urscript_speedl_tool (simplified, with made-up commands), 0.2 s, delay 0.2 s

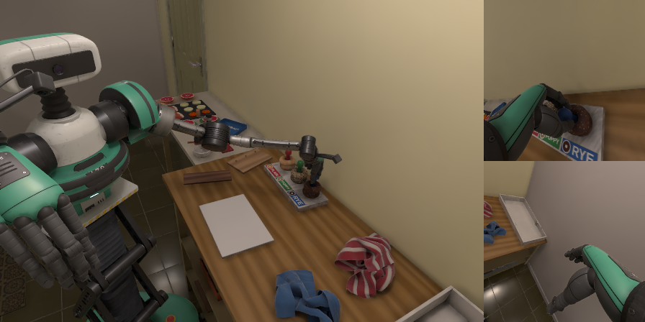R -231 304 267, 0 100 0, 85 0 -53, 96, tips 15 -12 123, 21 106 124, 4 106 125, -13 107 122, -28 104 102. L 294 730 987, 0 100 1, -50 1 -87, 19, tips 16 -28 125, 25 -61 126, 6 -64 127, -10 -42 58, -22 -41 53. Base. Camera 841, 0 55 83, 100 0 0

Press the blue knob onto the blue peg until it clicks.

right: speedl(in_tool([0.000, 0.000, 0.000, 0.00, 0.00, 0.00]), a=5)
right: rq_move(0)
right: set_thumb([0.000, 0.000, 0.000])
right: set_index([0.000, 0.000, 0.000])
right: set_middle([0.000, 0.000, 0.000])
right: set_ring([0.000, 0.000, 0.000])
right: set_little([0.000, 0.000, 0.000])
left: speedl(in_tool([0.000, 0.000, -0.024, 0.00, 0.00, 0.00]), a=5)
left: rq_move(184)
left: set_thumb([-0.001, 0.017, -0.002])
left: set_index([0.003, -0.019, -0.002])
left: set_middle([0.000, -0.023, -0.001])
left: set_ring([0.000, 0.000, 0.000])
left: set_little([-0.001, 0.001, 0.005])
set_base([0.000, 0.000, 0.00])
